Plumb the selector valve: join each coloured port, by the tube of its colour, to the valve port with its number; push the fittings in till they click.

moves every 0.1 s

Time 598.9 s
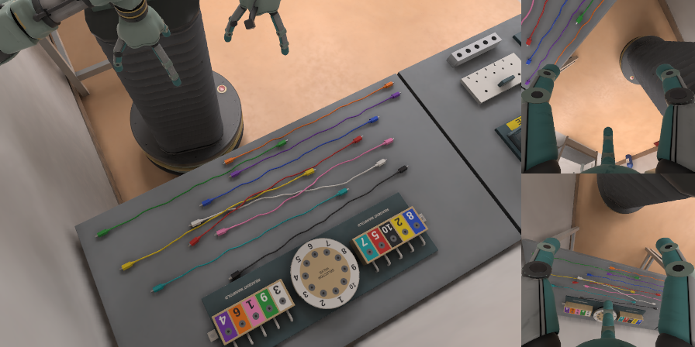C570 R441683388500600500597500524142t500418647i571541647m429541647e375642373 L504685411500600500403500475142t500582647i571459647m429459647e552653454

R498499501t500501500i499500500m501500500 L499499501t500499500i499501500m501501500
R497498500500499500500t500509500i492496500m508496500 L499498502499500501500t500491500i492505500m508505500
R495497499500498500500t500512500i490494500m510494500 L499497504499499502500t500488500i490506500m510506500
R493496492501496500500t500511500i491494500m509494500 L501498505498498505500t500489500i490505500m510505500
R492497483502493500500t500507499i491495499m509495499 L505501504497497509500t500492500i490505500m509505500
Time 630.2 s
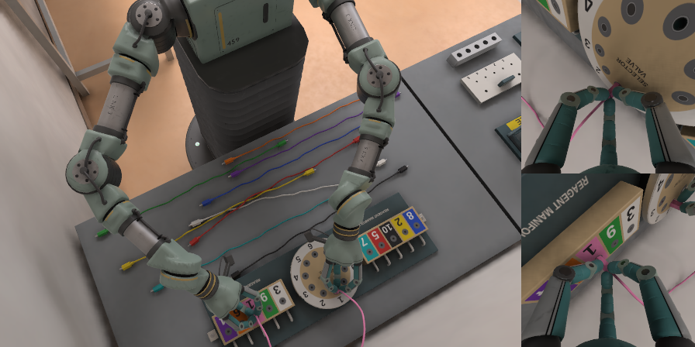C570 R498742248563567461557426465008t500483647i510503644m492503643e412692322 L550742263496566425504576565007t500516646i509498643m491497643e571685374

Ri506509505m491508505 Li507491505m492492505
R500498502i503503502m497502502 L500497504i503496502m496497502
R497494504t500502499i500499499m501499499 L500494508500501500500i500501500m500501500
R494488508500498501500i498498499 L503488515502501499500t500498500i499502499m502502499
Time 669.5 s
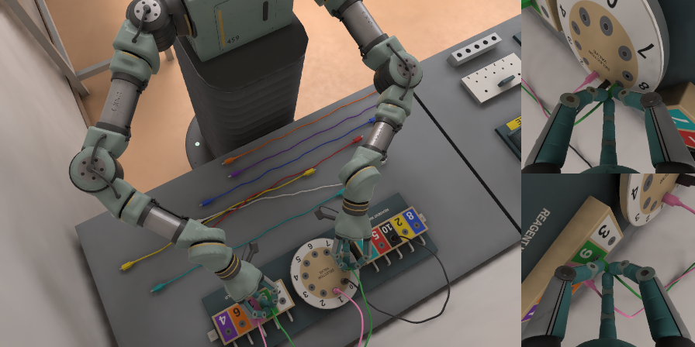C570 R507742253556566449548425455006t500485646i508504644m491504644e416687320 L557742277496564424505576564007t500515647i508496643m491496643e588697386

hold
hold
R499506502
hold
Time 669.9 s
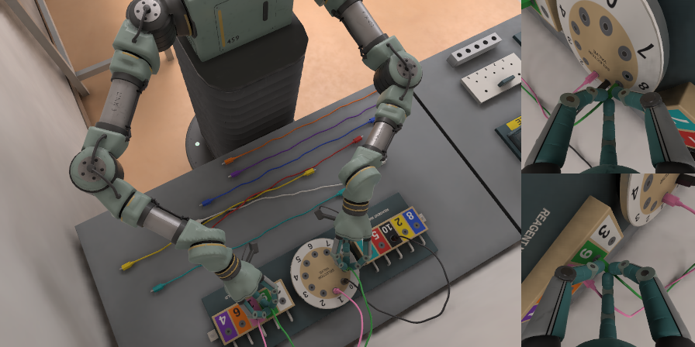C570 R507742253556566449548425455006t500486646i508504644m491505644e416687320 L557742277496564424505577564007t500515647i508496643m491496643e588697386

hold
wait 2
R499509502 L501509503
R498513503 L501513504
R497516504 L501516505
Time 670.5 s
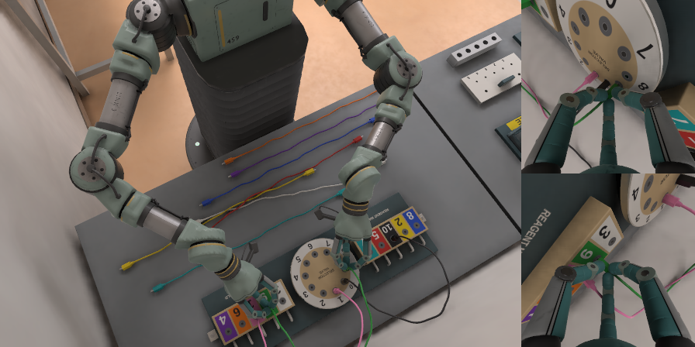C570 R507742253556565449548424455007t500486646i508505644m491505644e416687320 L557742277496564423505577564007t500515646i508495643m491496643e588697387

R496518504 L501518505e499507501
R496519503e502505500 L501519505
R497519502m511491493 L501519504
R498516502m512492493 L501516502
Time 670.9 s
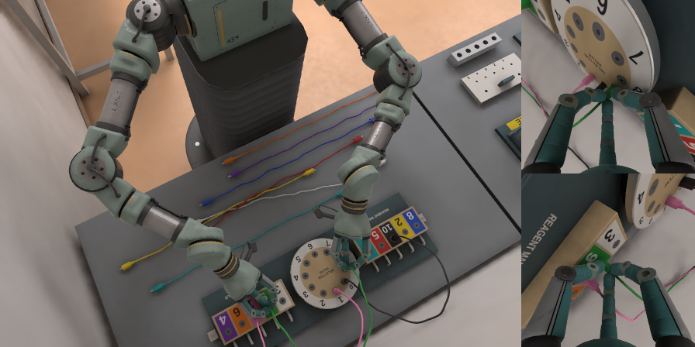C570 R506744254556565449547424456009t500486646i508507644m491508644e416688320 L557744278496563423505577563008t500513646i509493644m491493644e588698387

R499515502 L501515502
R500511501 L501510501
R501506500 L500506499
R502501499 L500501498
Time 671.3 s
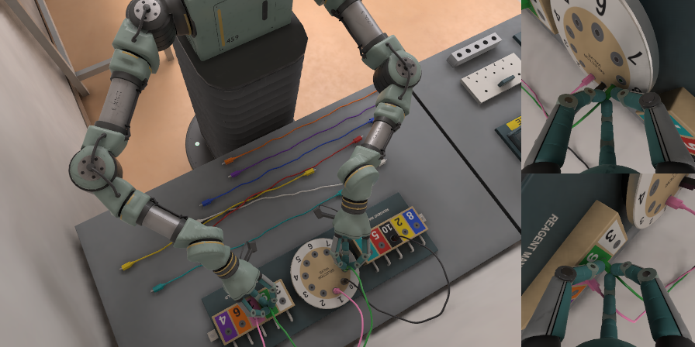C570 R506744254556565449547424456009t500486646i508508644m491508644e416688320 L557744278496563423505577563008t500513646i509492644m491493644e588698387

R503497498 L500497497
R503495498 L500495498
R502494499 L500494499
L500494500t500498499i487506492
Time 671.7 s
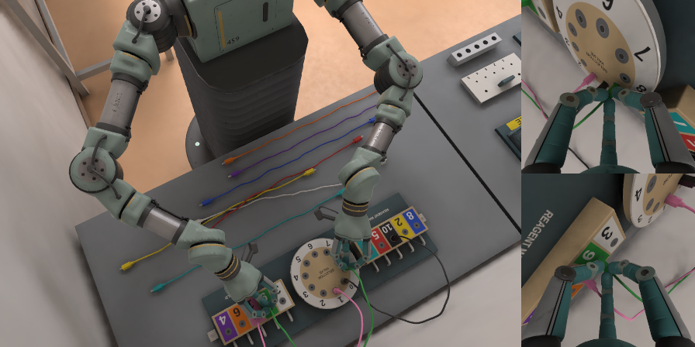C570 R506743253555566450548425455006t500485646i509502644m491503643e416686320 L557743277496565424505576565007t500515647i509497643m491497643e588697386

R501496501 Lt500497499i487505492m513505492
Rt500502499m511498494 Lm513504492
Ri489498495 Lt500495498
Li487503493m513503493
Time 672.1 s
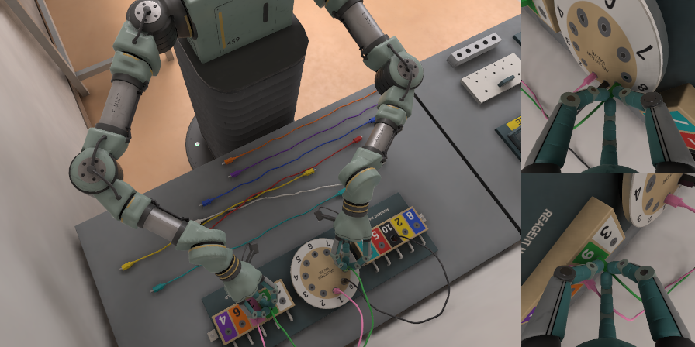C570 R506742253555567450549426454006t500484647i509502644m491502643e416686320 L557742277496566425505576565007t500516647i509498643m491499643e588696386

hold
Rt500501500i505507503m495506504 Lt500499499i505493504m495493504
Ri506508504m494508504 Li506492505m494492505
Ri507509504m493508504 Li507491505m493491505
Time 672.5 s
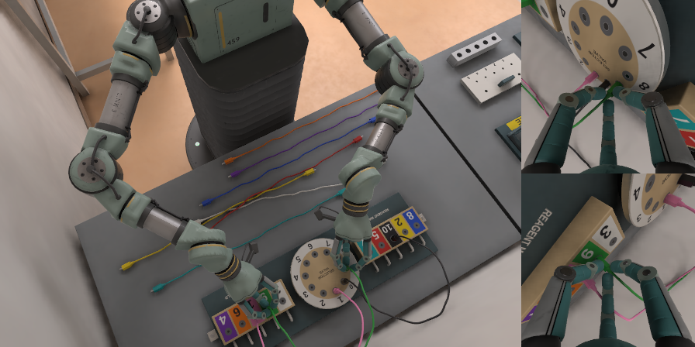C570 R506742253555567450549425454014t500484647i513507647m488507646e416686320 L557742277496565424505576565015t500517647i513492647m487493646e588696386

Ri504504502m495506503 Lt500498500i504497502m497496502
R500497502i501500500 L501499502i500501500m500501500
R498493505i499498499m498502501 L501495507i499502499m501502499
R494488511500499502500m499500500 L503489515501501499500
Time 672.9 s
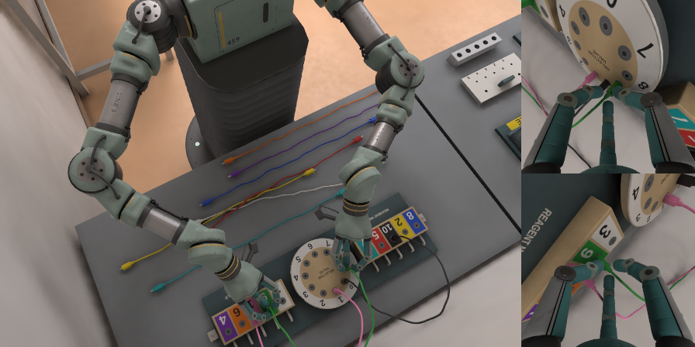C570 R506741253555567450549425454018t500485647i514509647m484511648e416686320 L557741277496565424505576565016t500515647i514492647m486492647e588696386

R490482522500496506500 L507482530505503497500t500498499
R487477534501493511500m501498499 L512477546509505494500t500500499
R486477544502490516500m502497499 L517477559513507492500t500501500
R487479549503488519500 L520480566516509490500e535462526
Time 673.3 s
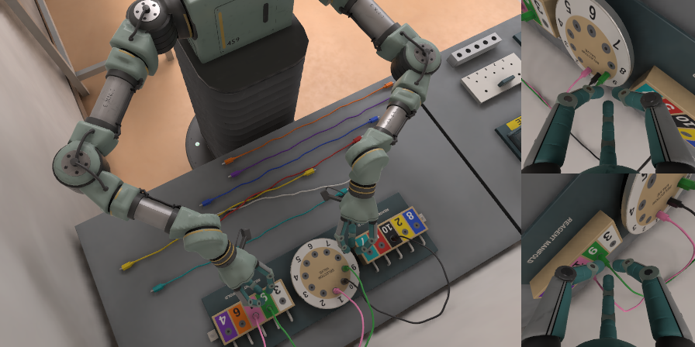C570 R502735262551573454559432458016t500485647i514508647m485509647e411680321 L561735290496572430512569571015t500515646i514492647m486492647e597690392

R489484551503487521500m502498499 L522485568518511489500
R492488550503486522500 L523489568520511488500
R493491549503486523500 L523492566520511488500
R495493548503486523500e516474496 L523493565520511488500
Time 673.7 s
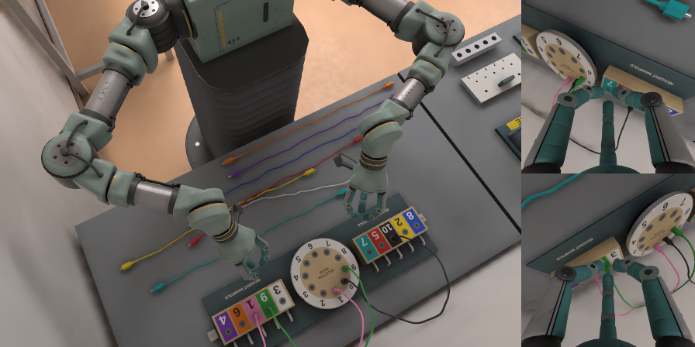C570 R499732277539584463579449466015t500485647i514508647m486508647e410672321 L568732311499584446529552580016t500516646i514492647m486492647e607678400

R495494548503486523500e519473496 L523495563520511488500
R496496547503486523500 L523496563521511488500
R496497547503486523500 L523498562521511488500
R496498546503486523500 L523499561521512489500
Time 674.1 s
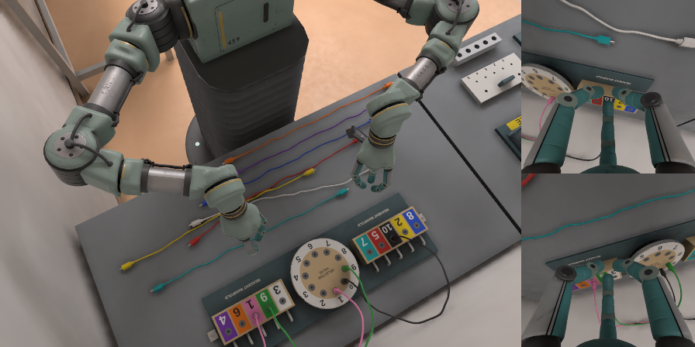C570 R497732292522593470593470478015t500485647i514508647m487508647e415664321 L575732330505593464543530585016t500516646i514492647m486492647e612670408

R497499546503486523500 L523500561520512489500
R497500545503486523500 L523501561520511489500
R497502545503487523500 L523501560520511488500
R496502545503487523500 L523502560520511488500
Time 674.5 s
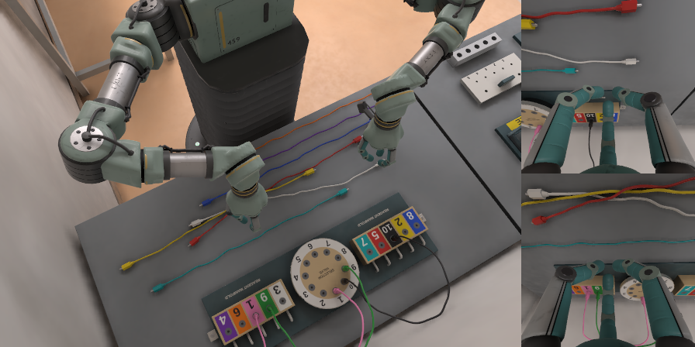C570 R496732306503597475599494491015t500485647i514508647m487508647e425657319 L582732349513598483556507583016t500516646i514492647m486492647e615664415

R496504545503487523500 L522504560520511488500
R496504545503486523500 L522505560520511488500
R496506545503486522500 L522506560520511488500
R496507545504486522500 L522507559519511488500
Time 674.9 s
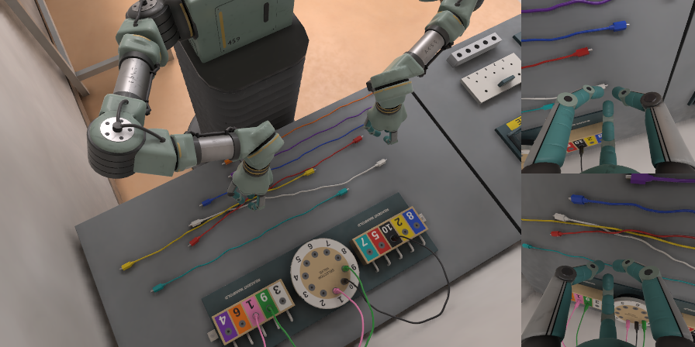C570 R494734319484596477598518506015t500485647i514508647m487508647e439651320 L590734367525597500565483574016t500516646i514492647m486492647e617660420

R496509545503486522500 L522509559519511488500
R496511545503486523500 L522511559519511488500
R496514546503486523500 L522513560520511488500
R496517546503487523500 L521517560520511488500
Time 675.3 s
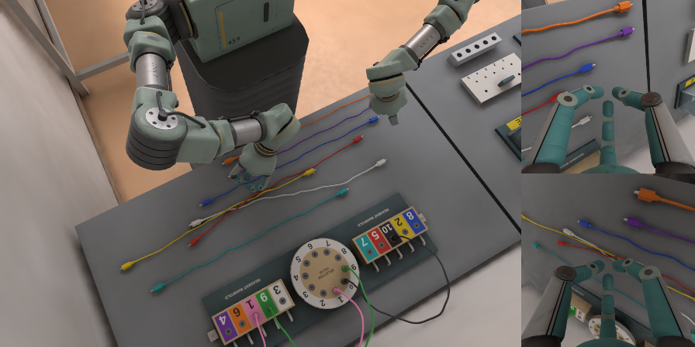C570 R493738333465590476589540521015t500485647i514508647m487508647e457647322 L597738386538591516569461561016t500516646i514492647m486492647e619658424

R497522546503487522500 L520521558519510488500
R498527544503487521500 L518527555518510488500
R499532538503489518500 L514531546515508490500
R500534530502492514500 L509533535512507492500e502531494
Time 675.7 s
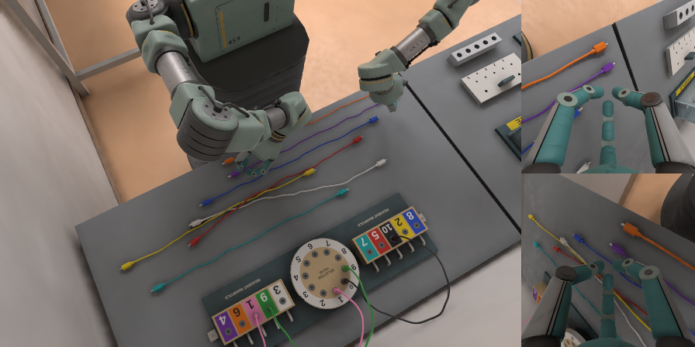C570 R492746346449582473575558533015t500485647i514508647m487508647e478652328 L603746403550582527569443545016t500516646i514492647m486492647e620661425

R501530520501495509500 L503529521508504495500e503533496
R501523512 L499522511e502530497
L498513504502501499500
hold
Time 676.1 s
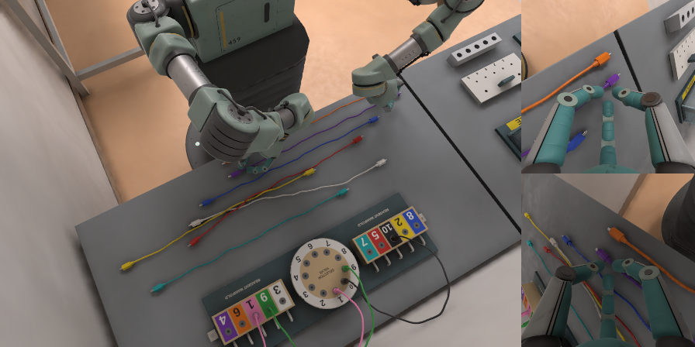C570 R493753350445579471570562536015t500485647i514508647m487508647e487660331 L604753406553579530568439539016t500516646i514492647m486492647e620670424

R499501501 L498501501
hold
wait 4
R497500500 L497498500
R497500499
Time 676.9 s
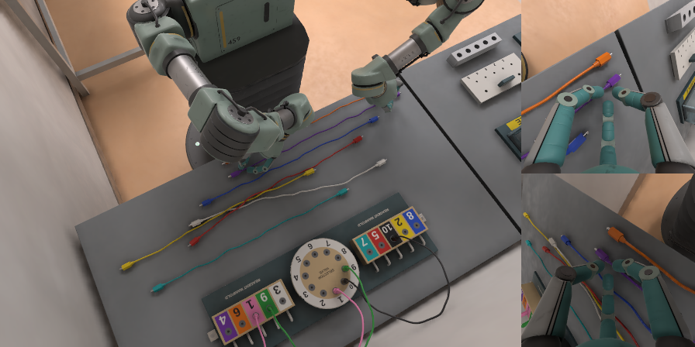C570 R493753350445579472570562536015t500485647i514508647m487508647e487660331 L604754407553579530569439539016t500516646i514492647m486492647e621671424

hold
hold
hold
hold
R494500499 L503500503500501499500
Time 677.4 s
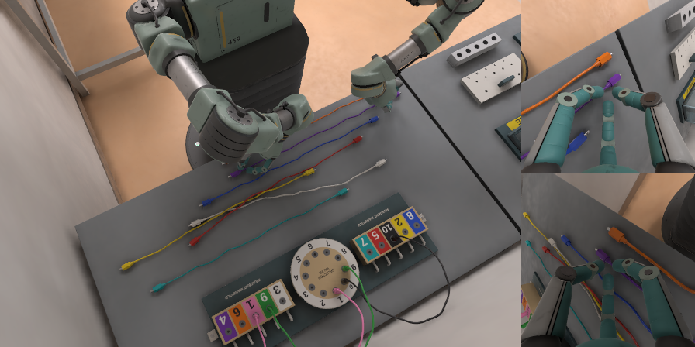C570 R493754349445579472570562536015t500485647i514508647m487508647e487661330 L603754406553579530569439539016t500516646i514492647m486492647e620671424

R490502496501499500500 L507501506500502499500
R485507494e486510490 L512507510501503499500
R483511492e483515488 L513511512501504500500
R486513494500499499500 L511514510
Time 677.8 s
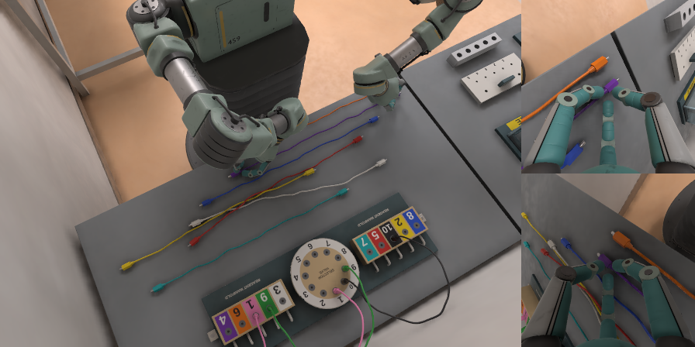C570 R489756347445579472570562537015t500485647i514508647m487508647e484662328 L607756409555579529570438537016t500516646i514492647m486492647e622672427

R491512496 L506512506
R496509499 L502508503
hold
R498503500i500502501m499502501
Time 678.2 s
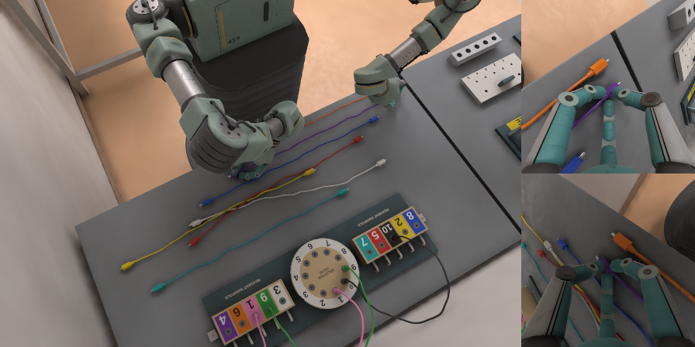C570 R488758347446579471570561537012t500485647i513505645m488505645e482665327 L608758410555579528570438536013t500516646i513495645m487495645e623675430

Rt500499500m499504501 Li501497501m499497501
Ri501504502 Li501496502m499496502
Ri501505502m498505502 Li501495502m499495502
Ri501506502m498506502 Li502494502
Rm498506503 Li490503497m510504497
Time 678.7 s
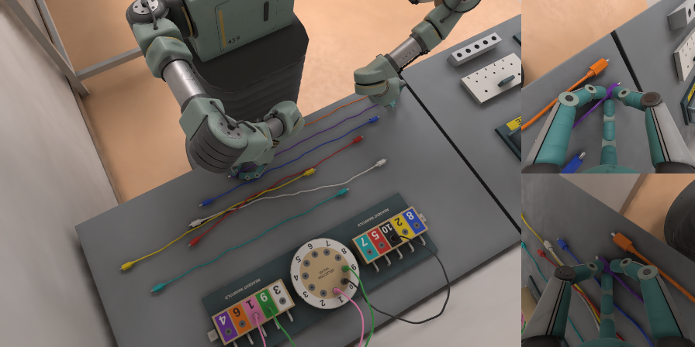C570 R488758347446579471570561537012t500484647i512505645m488505645e482666327 L608758410555579528570438536012t500516647i513495645m488495645e623675430

Ri502507503m498507503 Li481508488m519509487
Ri502508503 Lm517508488
Rm497508503 Lt500498500i486505491m514505491
Ri502509503 Lt500497499i487503492m513503492
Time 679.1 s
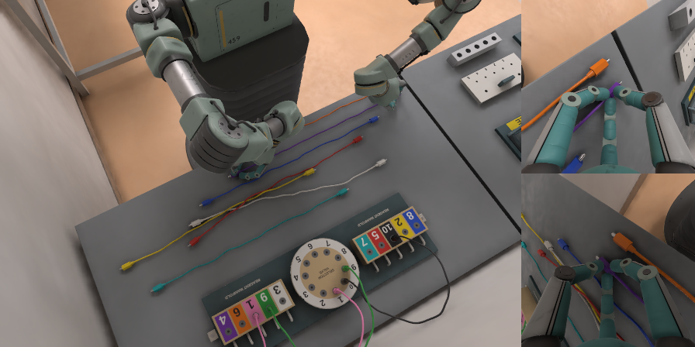C570 R488758347446579471570561537012t500484647i513505646m488505646e482665327 L608759410555579528570438536007t500517647i509499643m492499643e623676430

Rm497509503 Lt500496499i488503493
Ri502510503m496509503
Ri503510503
Rm496510503
Ri503511503
Rm496510504
Ri504511503m495511504
Ri504512503
Rm495511504
hold
Ri490495497m510495497
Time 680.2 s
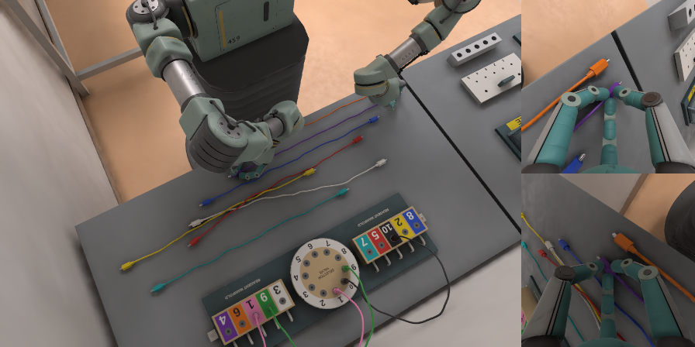C570 R487758347446579471570561537013t500484647i513506646m488506646e482665327 L608759410555578528570438536007t500517647i509498643m492499643e623676430

Ri481490488m518490488
Ri482491488
Rt500501500i486494491m514495491
Rt500503499i488497493m512498493
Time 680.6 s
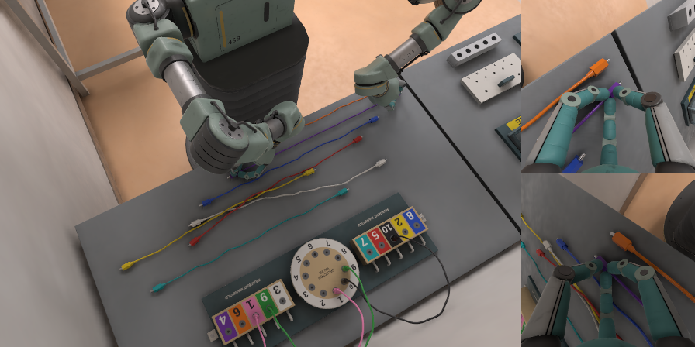C570 R488759347446579471570561537007t500482647i509502644m491501643e482666327 L608759410555578529570438536007t500517647i509498643m492499643e623675430

hold
Ri489497494m512498494
hold
hold
hold
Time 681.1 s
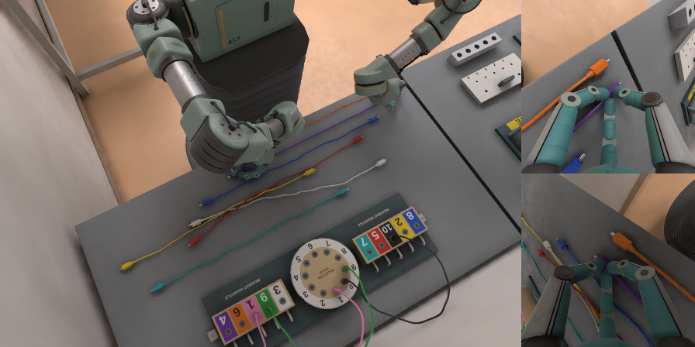C570 R488759347446579471570561537007t500483647i509502644m491502644e482666327 L608759410555578528570438536007t500517647i509498643m492499643e623675430

R498493500 L498492500
R499483500500501499500 L496483498499499500500
R500467497501504497500 L491466492497497502500
R499452492501507494500 L485452485496494504500
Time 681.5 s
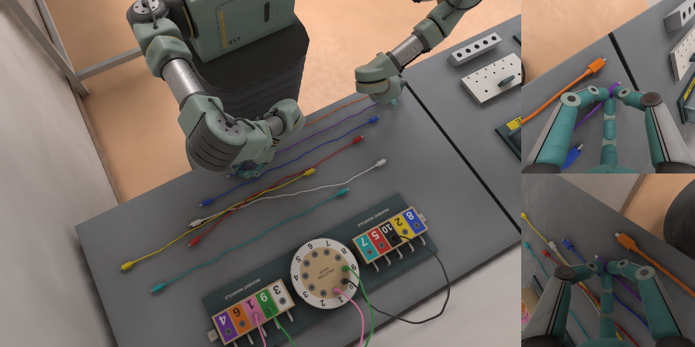C570 R488754346447580473571560536007t500484647i509502644m491502644e481662327 L607754409554579528570439538007t500516647i509498643m492498643e623672429

R497444485502511490500m513496493 L478443476493489507500e495457497
R495441479503514487500m514495491 L473440469491486509500
R493444473503517485500e429461490 L469443464490483511500
R491449470504518484500m515495491 L468448460489481512500
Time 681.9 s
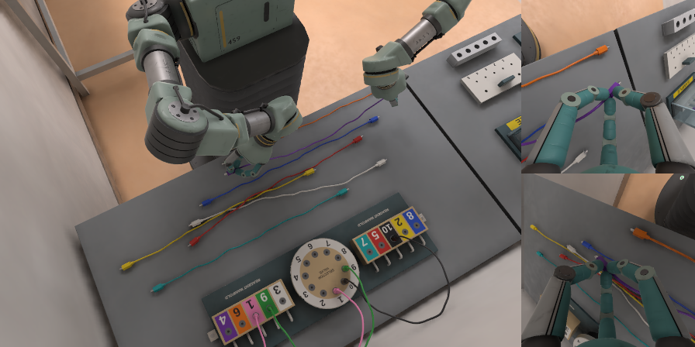C570 R487736340454587482583549526007t500484647i509501644m492501644e465647324 L599737399542586528569450553007t500516647i509498643m492498643e621659428

R490454468504519484500t500501500i488498494 L467454459489480513500
R489458466504519483500 L467458458488480513500
R489462465504520483500 L467461457488481513500
R488464464503520483500 L466463456488481513500
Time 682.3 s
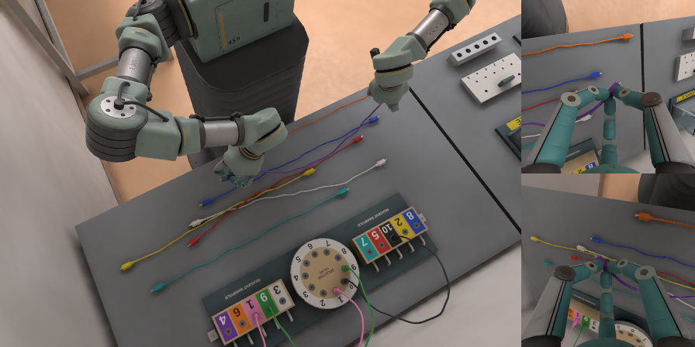C570 R484724330468595494594532510007t500483647i509501644m492501644e442640323 L589724386524594523561466572007t500516647i509498643m492498643e617649426

R488466464503520483500 L466465454488481513500
R488467462503519483500 L465467453488481513500
R488469461503519483500 L464468451488480513500e488493481
R489469459504519483500 L463469450487480513500e487495479
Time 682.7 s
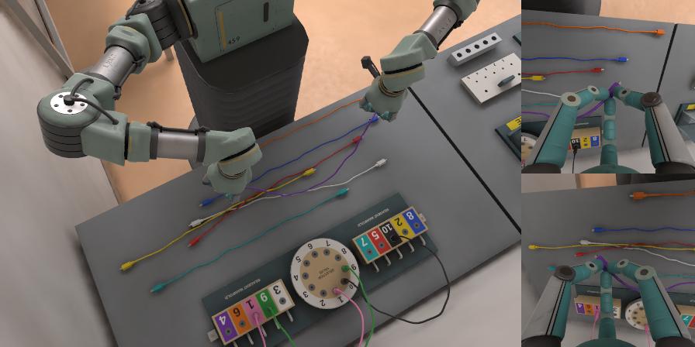C570 R481715318486599503598514490007t500483647i509501644m492501644e423640325 L578714371507599515548484586007t500516647i509498643m492498643e613644421

R489470458503519483500 L462470447487481513500
R489471457503519483500 L461471446487481513500
R490473456502518483500 L461473444487482512500
R490474455502518483500 L461474443487482512500
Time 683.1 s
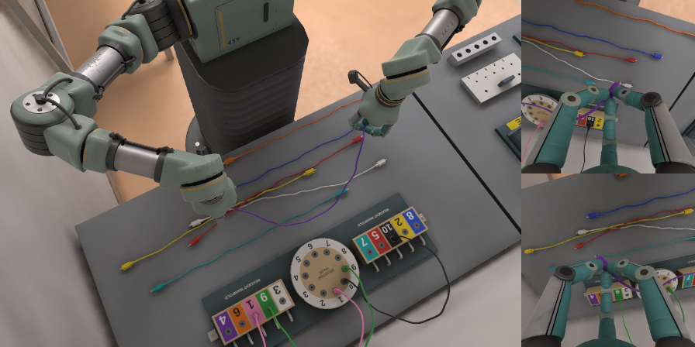C570 R479706305505600507596497471007t500483647i509501644m492501644e412642327 L566706353492600501531501595007t500516647i509498643m492498643e608642414

R492475454501517484500 L461476442487483511500
R492477453500516484500 L462477441487484510500
R494478452499515484500 L463479440486485509500
R495480451498514484500 L465480439485486508500
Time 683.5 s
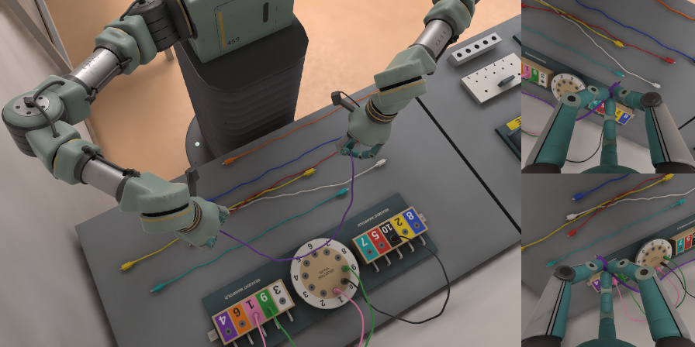C570 R477699290523597506588482455007t500483647i509501644m492501644e406646328 L554699334483598486513516598007t500516647i509498643m492498643e601641404

R497481449496513484500 L467481438484487507500
R499483448495512484500 L469483437483488505500
R501486446492510484500 L472486435482490503500
R503488445490509484500 L475488433481492501500
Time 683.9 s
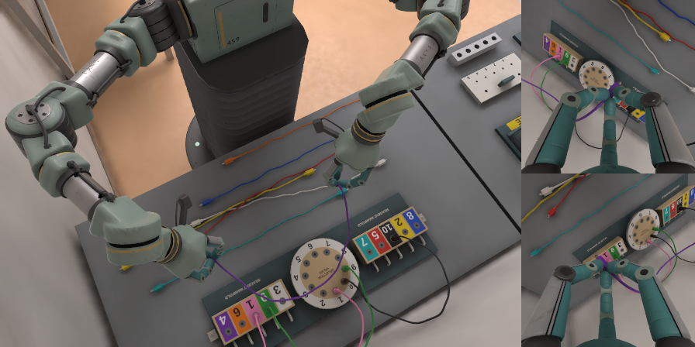C570 R477695273540592497577465446007t500483647i509501644m492501644e406649327 L544694314481593467500533594007t500516647i509498643m492498643e593642395

R505492443487507485500 L479492431479494499500
R507496442485505485500e514517490 L482496430478495497500
R510503441482504485500e515521489 L485503430476496495500
R511511442480502485500e514526489 L488511431476497492500
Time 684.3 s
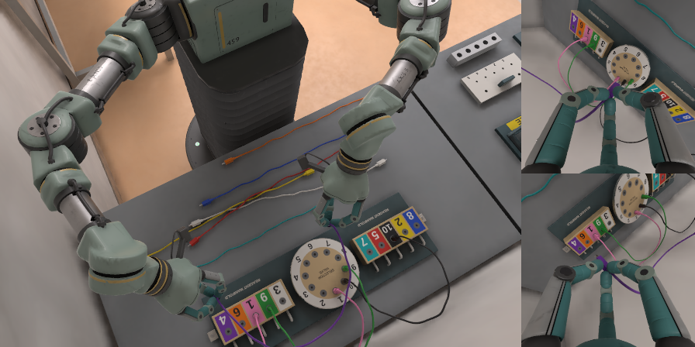C570 R480694254553583482567446449007t500483647i509501644m492501644e409654324 L538694291486583447496553585007t500516647i509498643m492498643e582646386

R510524446479502487500 L489525437477499491500
R508537452479501488500 L490538444478500490500
R505552464483501491500 L490552458482500491500e475542477
R502563477486500493500 L491563471486500493500e480544482
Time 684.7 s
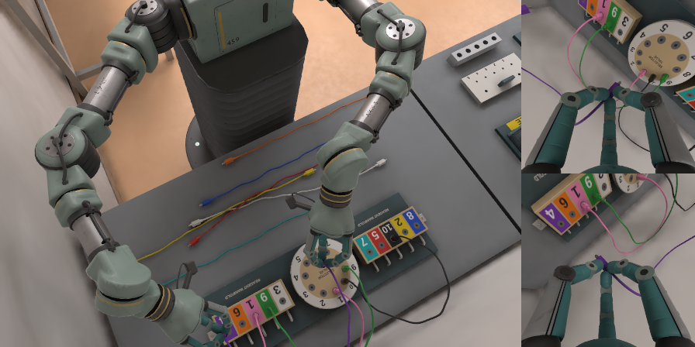C570 R483705239562570466559429461007t500483647i509501644m492501644e411665322 L535705273494571430501570572007t500516647i509498643m492499643e573656377

R499568490491500496500 L490569486491500495500
R496569499494500497500 L491570496494501497500
R495562505 L491563504
R495553509498501499500 L493553508498500499500
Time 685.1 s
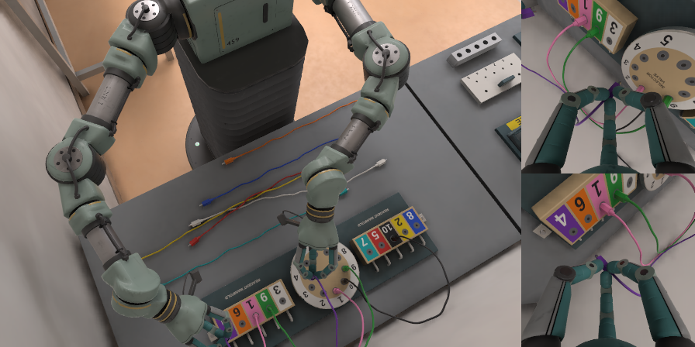C570 R482726237565566462556425466007t500483647i509501644m492501644e409678322 L532726270496567426504574567007t500516647i509498643m492499643e570669374

R497538509 L495539508
R497525508e500513500 L497527507
R499513506 L498515506
hold
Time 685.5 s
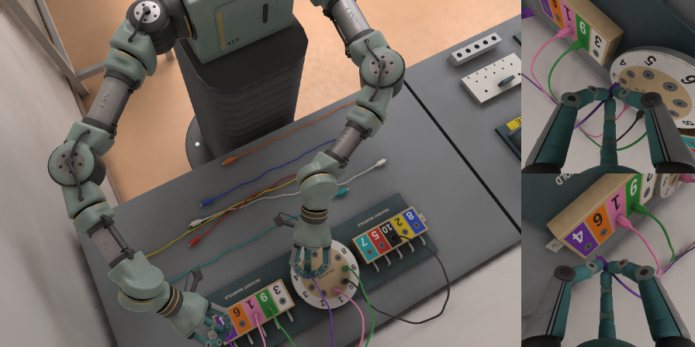C570 R481735239564566461556424466007t500483647i509501644m492501644e407683323 L531735272496567426503575567007t500516647i509498643m492499643e570676374

L500501503
hold
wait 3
R502498503 L501498503
R502497504 L502498504
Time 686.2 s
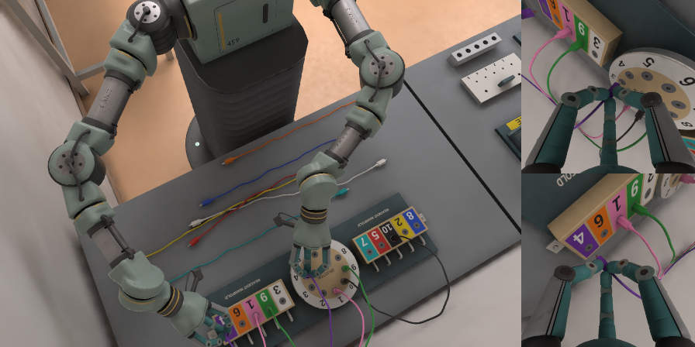C570 R481735239564566461556424466007t500483647i509501644m492501644e407683323 L531735272496567426504575567007t500516647i509498643m492499643e570676374

hold
R501497503
hold
hold
R501501502500499501500 L500501502501500500500
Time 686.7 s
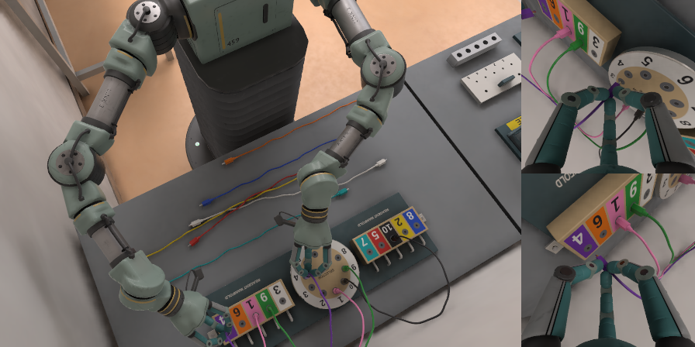C570 R481735239564566461556424466007t500483647i509501644m492501644e407683323 L532735272496567426504575567007t500516647i509498643m492499643e571676374

R501503502 L500503502502500500500
R501505502501499502500 L500506503503500500500
R500506502 L500507503503500500500
R500507502 L500508503
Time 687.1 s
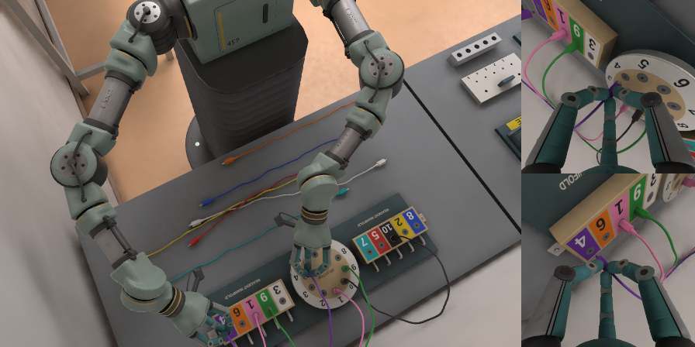C570 R481737239564567462557426466007t500483647i509501644m492501644e408683322 L532737273496569428504573569007t500516647i509498643m492499643e570677374

R500508502 L500508502502500500500
R500507502 L500507502
R501506502 L500506502e494505498
R501504502 L500505503e495504498
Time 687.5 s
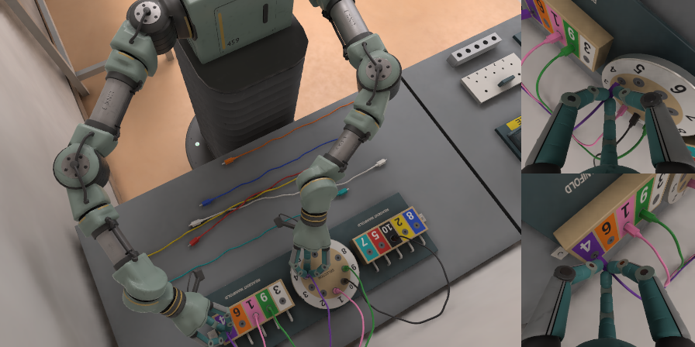C570 R481740239564567462558426466007t500483647i509501644m492501644e409685322 L532740272496570429504571570007t500516647i509498643m492499643e569678373

R501504502 L500505503e496505499
R500505502 L500505503e496505499
R500507502 L500507502
R500508502500500501500 L501508502
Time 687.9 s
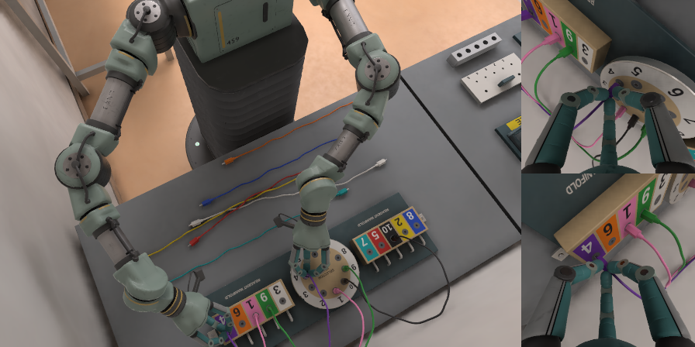C570 R481741239564567462557425466007t500484647i509502644m492502644e409686322 L531741273496570428504572569007t500516647i509498643m492498643e569679373

R500509503 L501509502
hold
hold
R500506502
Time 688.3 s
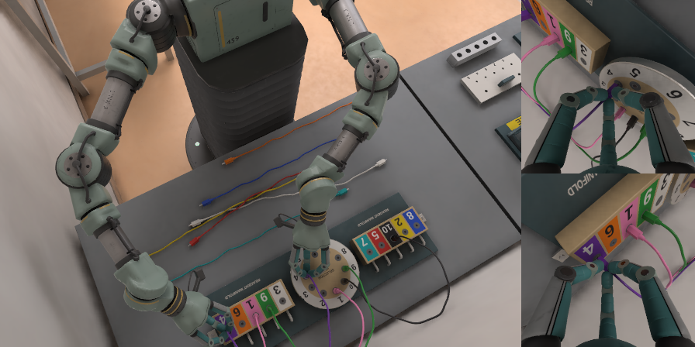C570 R481741239564566461557425466006t500484647i509503644m492503644e409686322 L532742273496569428504572569006t500515647i509496644m492496643e568680373

hold
R500506502 L500506502
hold
hold
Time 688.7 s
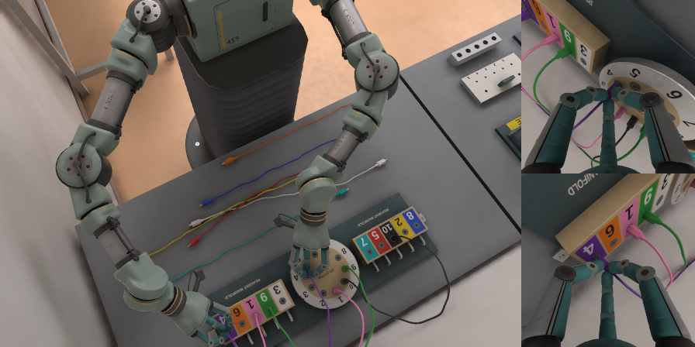C570 R481741239564566461557425466006t500484647i509503644m492503644e410687322 L532742273496569428504572569006t500515647i509496644m492496643e568680373

R499510503 L501510503
R498513503 L501513504
R497516504 L501516505
R497518504 L501518505
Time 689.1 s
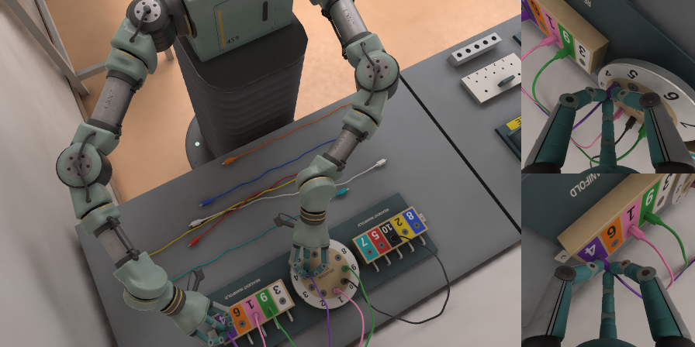C570 R480742240564566461557425466008t500485647i509505644m492505644e409687322 L532742274496569427504573569007t500514646i509494644m491494644e569680373

R497519504 L501519505
R499518503m514491490 L501520504
R499516503
L501514503
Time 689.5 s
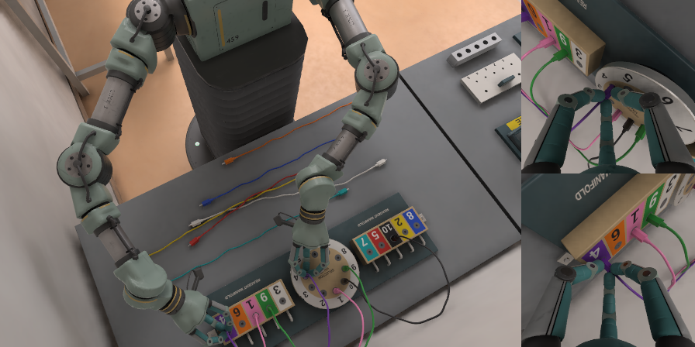C570 R480744240564565460556424467010t500485647i509508645m492507645e409689323 L532744274496568427504573568010t500514646i509491644m492491644e569682374

R501510502m515489490 L500510501
R502506501 L500505499
R503501500 L500500498
R504497500 L500497497
